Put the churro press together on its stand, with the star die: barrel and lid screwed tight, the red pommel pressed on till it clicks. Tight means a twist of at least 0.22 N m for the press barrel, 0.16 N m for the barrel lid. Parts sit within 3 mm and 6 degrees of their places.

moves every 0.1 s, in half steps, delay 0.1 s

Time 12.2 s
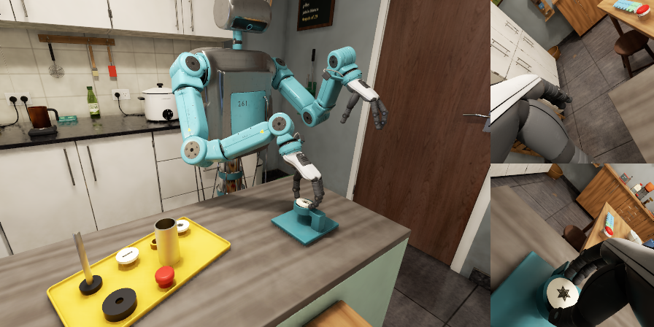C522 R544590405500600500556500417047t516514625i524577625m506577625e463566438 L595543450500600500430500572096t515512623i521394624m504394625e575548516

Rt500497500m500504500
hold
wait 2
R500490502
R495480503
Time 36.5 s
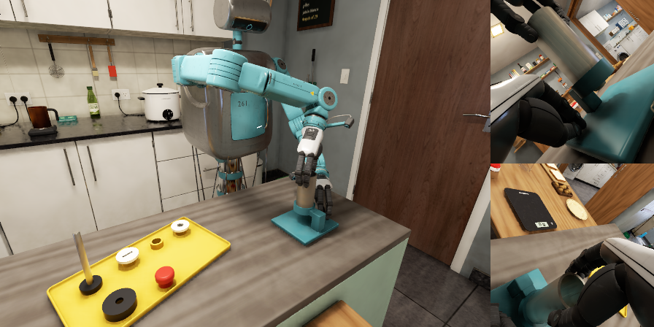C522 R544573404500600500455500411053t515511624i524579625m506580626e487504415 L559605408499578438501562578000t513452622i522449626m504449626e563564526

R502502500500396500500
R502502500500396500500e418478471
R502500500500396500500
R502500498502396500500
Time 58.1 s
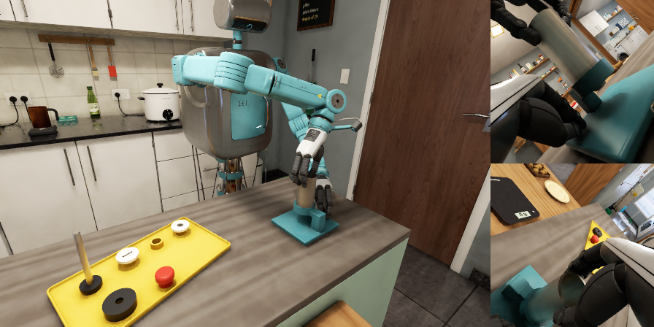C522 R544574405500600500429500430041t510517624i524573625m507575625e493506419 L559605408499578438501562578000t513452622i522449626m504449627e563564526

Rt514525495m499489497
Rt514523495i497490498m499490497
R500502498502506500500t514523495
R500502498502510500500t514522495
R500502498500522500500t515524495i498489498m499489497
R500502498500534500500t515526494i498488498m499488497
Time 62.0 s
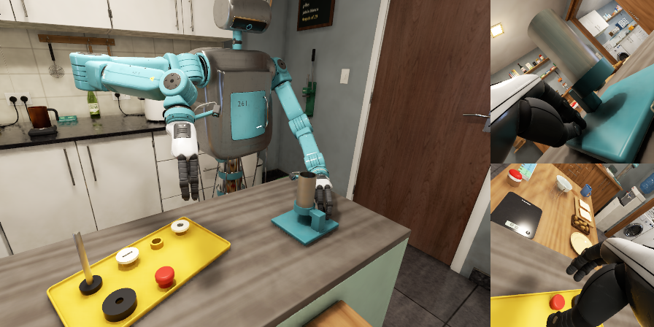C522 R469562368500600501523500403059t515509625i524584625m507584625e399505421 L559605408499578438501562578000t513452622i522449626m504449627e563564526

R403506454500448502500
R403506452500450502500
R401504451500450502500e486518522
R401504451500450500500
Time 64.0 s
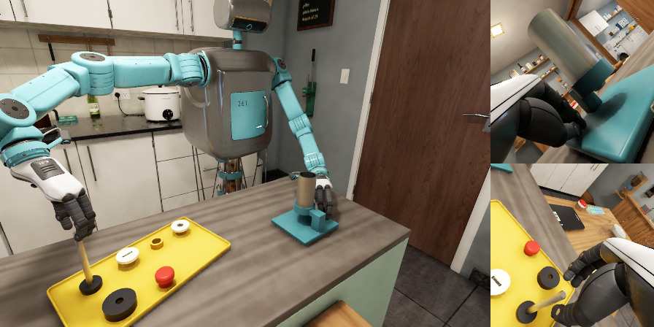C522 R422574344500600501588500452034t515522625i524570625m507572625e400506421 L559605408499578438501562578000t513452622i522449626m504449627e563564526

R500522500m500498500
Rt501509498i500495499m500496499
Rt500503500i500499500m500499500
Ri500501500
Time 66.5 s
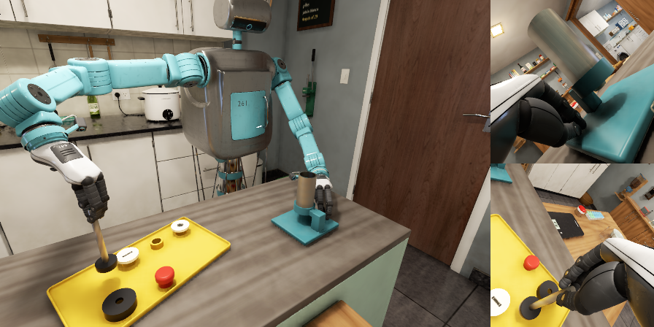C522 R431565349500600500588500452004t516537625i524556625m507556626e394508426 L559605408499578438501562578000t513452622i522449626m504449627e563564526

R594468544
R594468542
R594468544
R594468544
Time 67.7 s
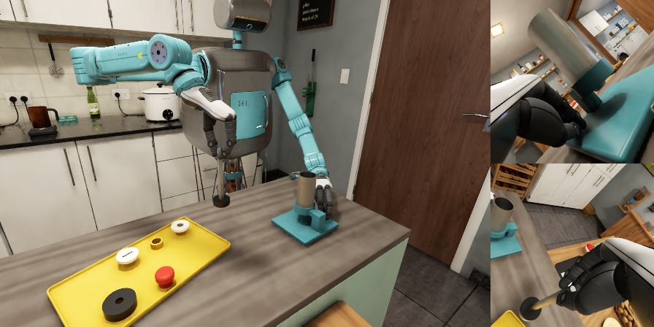C522 R489544378500600500588500453004t516537625i524556625m506556626e402502418 L559605408499578438501562578000t513452622i522449626m504449627e563564526

R594468542e565464467
R594466542e569462468
R594468544e574462471
R594474544e582466474
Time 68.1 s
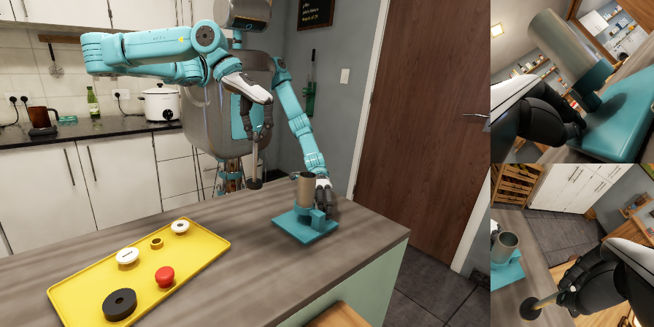C522 R506538386500600500588500453004t516537625i524556625m506556626e416495411 L559605408499578438501562578000t513452622i522449626m504449627e563563526

R594476544e587464479
R596486544e588470484
R594494544t499507498e589472490
R588504541
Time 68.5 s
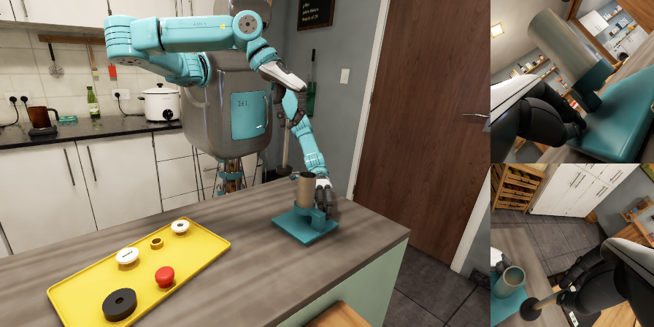C522 R528532397500600500588500453004t516537625i524556625m506556626e434488407 L559605408499578438501562578000t513452622i522449626m504449627e563564526

R571506533
R549508523
R528506511
hold
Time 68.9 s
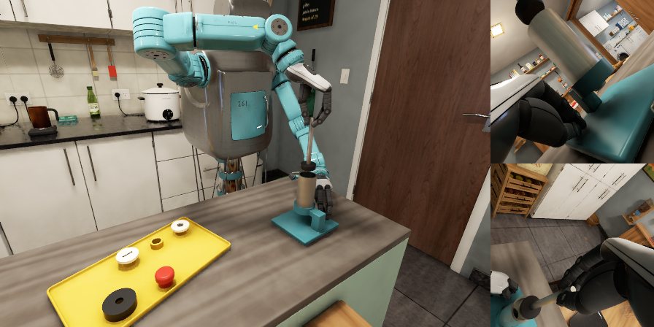C522 R542533404500600500588500453004t516537625i524556625m506556626e449485406 L559605408499578438501562578000t513452622i522449626m504449627e563564526

hold
hold
R494510499
R490518498
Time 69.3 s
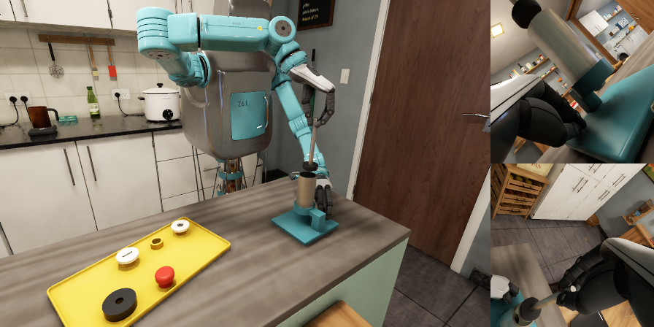C522 R545533405500600500588500453004t515537625i524556625m506556626e450485406 L559605408499578438501562578000t513452622i522449626m504449627e563564526

R492522497
R496522497
R498522498
R500520498
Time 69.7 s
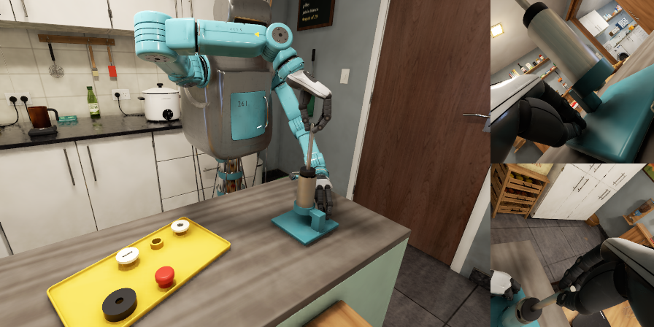C522 R543537405500600500588500453004t515537625i524556625m506556626e449487406 L559605408499578438501562578000t513452622i522449626m504449627e563564526

hold
hold
hold
R502516500
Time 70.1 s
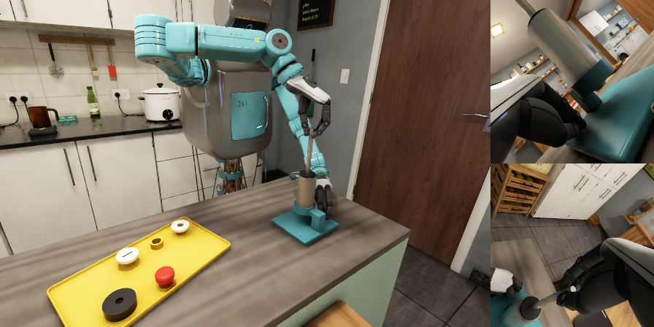C522 R543540405500600500588500453004t515537625i524556625m506556626e449488405 L559605408499578438501562578000t513452622i522449626m504449627e563564526

R502534500
R502556500
R502570500e511526496
R502578500e513528496
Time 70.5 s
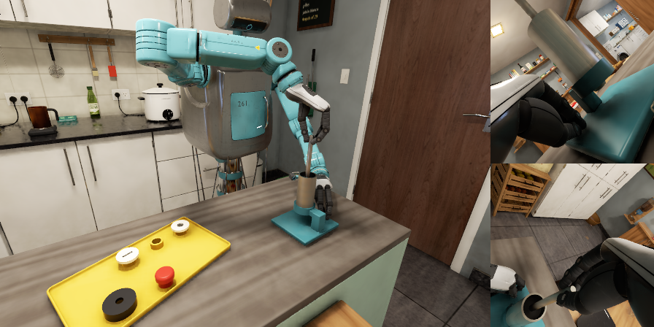C522 R543546405500600500588500453004t515537625i524556625m506556626e449491405 L559605408499578438501562578000t513452622i522449626m504449627e563564526

R502574500e509526498
R500558500e507524497 Le498494498
R500538500
R500520498
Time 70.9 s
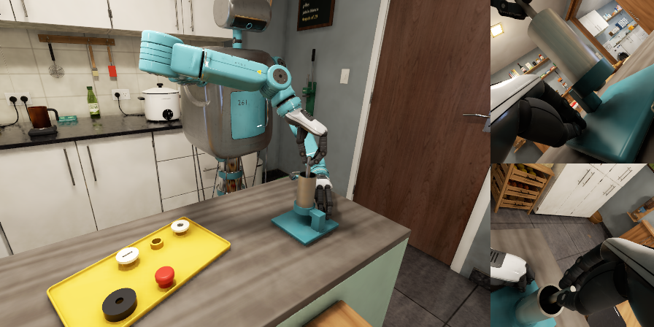C522 R544559405500600500588500453004t515537625i524556625m506556626e451496404 L559605408499578438501562578000t513452622i522449626m504449627e563563526

hold
hold
hold
hold
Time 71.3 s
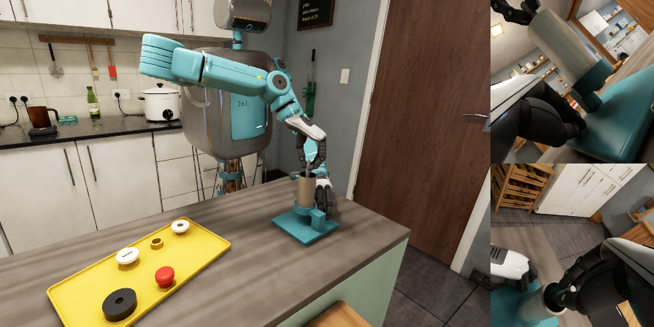C522 R544563405500600500588500453004t515537625i524556625m506556626e451498404 L559605408499578438501562578000t513452622i522449626m504449627e563564526

R500504498t500503499i500499500m500497499
R500504498500502500500t500501500i500500501m500499500
Rt500499500i500501500m500501500
R500500498t500498500i500502500m500502500
R500488498t500498500i500503500m500503500
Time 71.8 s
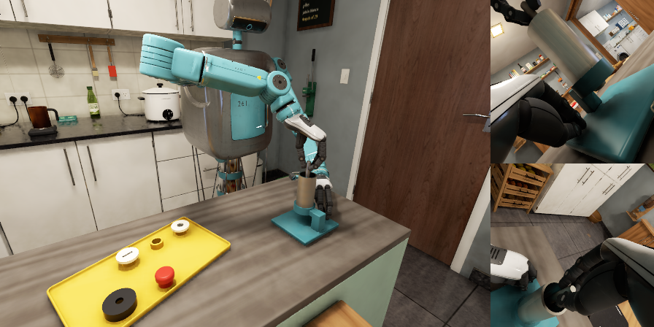C522 R544563405500600500588500452006t516535625i524556626m506557626e451498404 L559605408499578438501562578000t513452622i522449626m504449627e563564526

R500472498500502500500t500497500i500503500m500503500
R495454495t500493499i500508499m500508499
R486448489500506500500t500488499i500513499m500512499
R466470475500514500500t500485500i500517500m500516500
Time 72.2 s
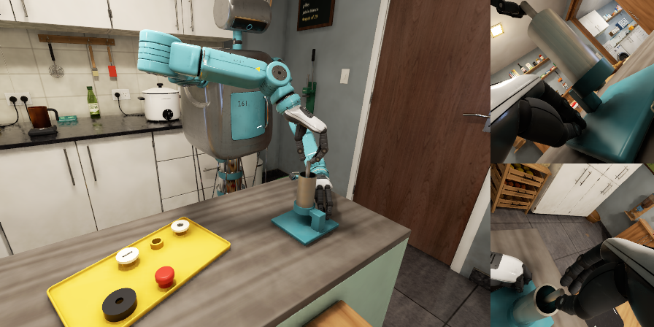C522 R543556405500600500587500451017t516530625i524562625m506563625e450496404 L559605408499578438501562578000t513452622i522449626m504449627e563564526

R444498459500520500500t500483500i500518500m500517500
R427522446502526500500t500483500i500518500m500517500e440508503
R417534440502530502500t500484500i500515500m500515500
R413538439500532502500m500510500
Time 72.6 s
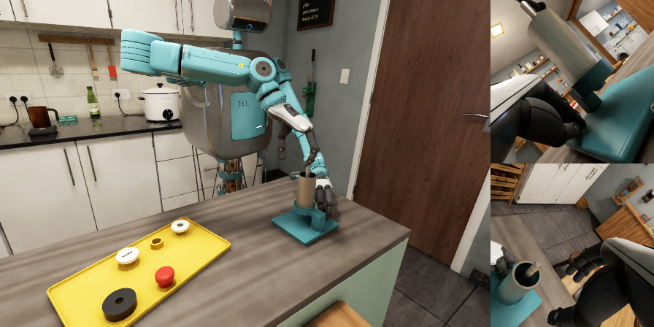C522 R530556396500600500578500438059t515510625i524585625m507584625e440495405 L559605408499578438501562578000t513452622i522449626m504449627e563564526

R414540437500532500500
R414540437500532500500
R414538437500532500500
R413538439500532502500
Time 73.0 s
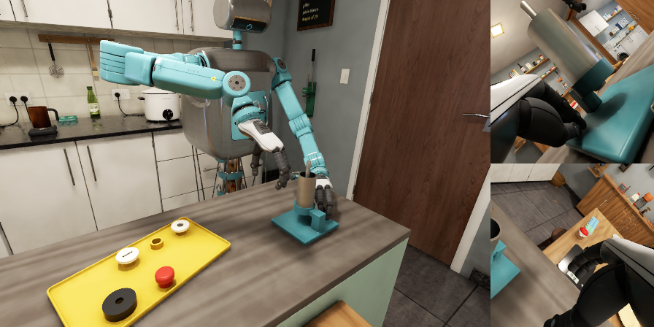C522 R512564383500600500562500421074t515502625i524591625m507591625e426500407 L559605408499578438501562578000t513452622i522449626m504449627e563564526

R414538437500532502500e452508518
R414540437500532500500
R414538437500532500500
R412538437500532502500
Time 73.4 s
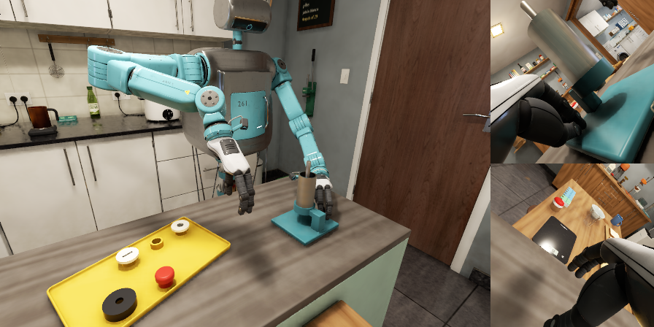C522 R496571371500600500544500410074t515502625i524591625m507591625e416503410 L559605408499578438501562578000t513452622i522449626m504449627e563564526

R414538437500532502500
R413538439498532500500
R413538439498532500500
R413538439500532500500
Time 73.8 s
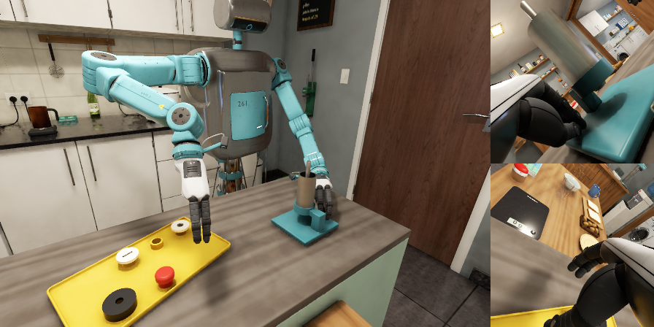C522 R478579358500600500522500403074t515502625i524591625m507591625e410506413 L559605408499578438501562578000t513452622i522449626m504449627e563564526

R416538438500532500500
R414538437500532502500e507502497
R413538439500532502500e514502492
R419534441498530500500
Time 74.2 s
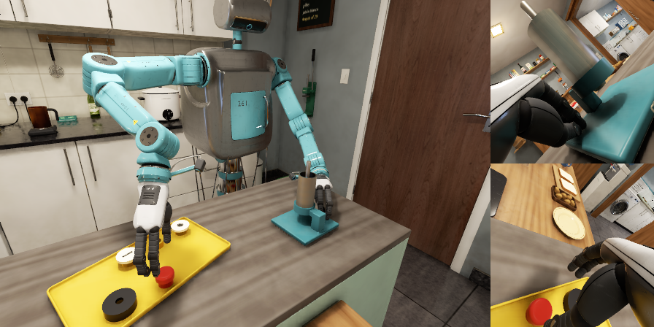C522 R457588344500600500496500400074t515502625i524591625m507591625e410508414 L559605408499578438501562578000t513452622i522449626m504449627e563564526

R426532448498526500500
R446526462500520502500
R464516473500514502500
R484508487
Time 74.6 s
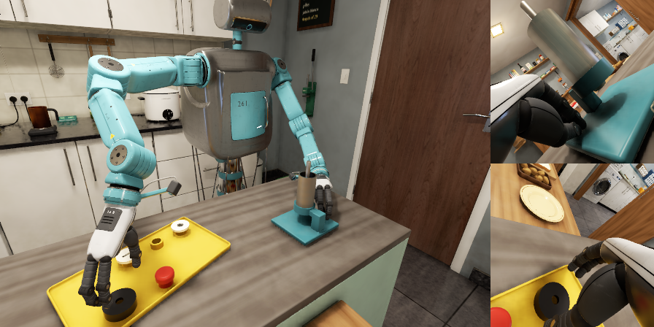C522 R444593335500600500480500402074t515502625i524591625m507591625e413510412 L559605408499578438501562578000t513452622i522449626m504449627e563564526

R495502495
hold
hold
R500512498
R500524498
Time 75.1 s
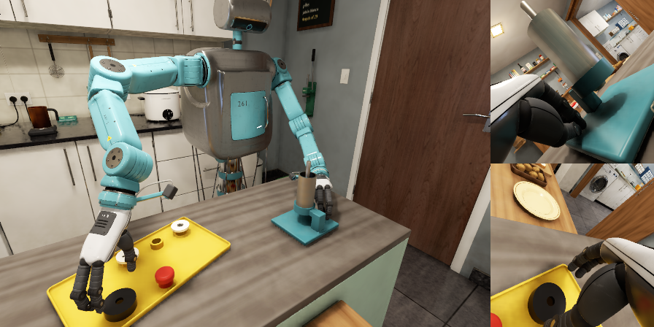C522 R442594333500600500477500403074t515502625i524591625m507591625e414510411 L559605408499578438501562578000t513452622i522449626m504449627e563564526

R500540500
R502548500
R500544500
R500532498
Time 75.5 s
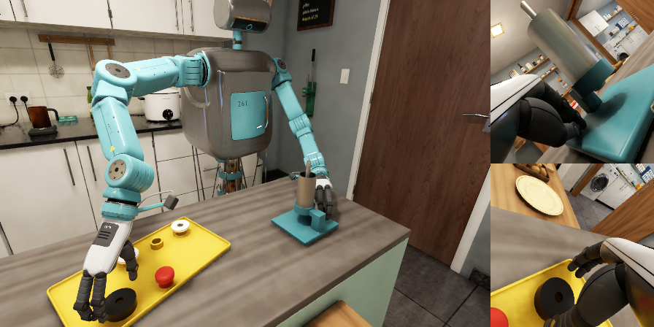C522 R442602333500600500477500403074t515502625i524591625m507591625e418513410 L559605408499578438501562578000t513452622i522449626m504449627e563564526

R500518498
hold
hold
hold
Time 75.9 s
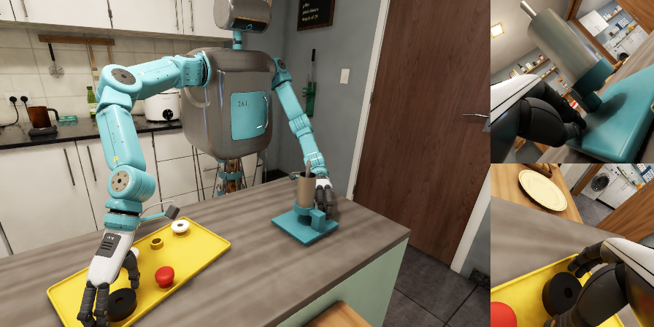C522 R442606333500600500477500403074t515502625i524591625m507591625e420516410 L559605408499578438501562578000t513452622i522449626m504449627e563564526

Rt500503500i500495500m500495500
hold
Ri500495500m500495500
Rt500503500i500495500m500495500
Ri500495500m500495500
Rt500503500i500495500m500495500
